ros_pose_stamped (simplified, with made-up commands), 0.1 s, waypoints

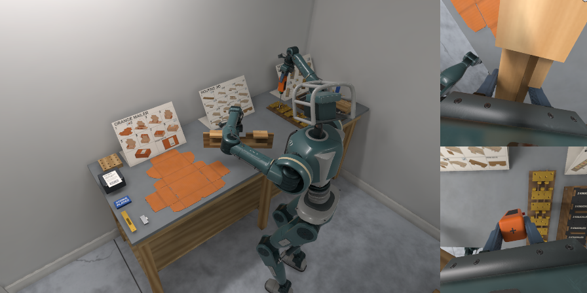R 478 -624 360, 20 -3 -98, -11 -99 1, 42. L 498 -41 195, 0 1 -100, 56 -83 -1, 58. Base. Camera -223 1121 1278, 45 -63 -64, -82 -57 -2
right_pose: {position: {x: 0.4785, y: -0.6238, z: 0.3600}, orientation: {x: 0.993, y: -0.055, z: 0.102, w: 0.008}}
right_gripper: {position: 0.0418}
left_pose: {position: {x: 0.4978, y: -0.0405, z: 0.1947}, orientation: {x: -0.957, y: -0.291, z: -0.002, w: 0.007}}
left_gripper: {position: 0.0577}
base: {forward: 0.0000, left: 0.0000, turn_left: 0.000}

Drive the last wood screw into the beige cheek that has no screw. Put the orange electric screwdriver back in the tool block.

right_pose: {position: {x: 0.4778, y: -0.6243, z: 0.3605}, orientation: {x: 0.993, y: -0.058, z: 0.099, w: 0.011}}
right_gripper: {position: 0.0321}
left_pose: {position: {x: 0.4977, y: -0.0406, z: 0.1968}, orientation: {x: -0.957, y: -0.291, z: -0.001, w: 0.004}}
left_gripper: {position: 0.0178}
base: {forward: 0.0003, left: -0.0070, turn_left: -0.009}
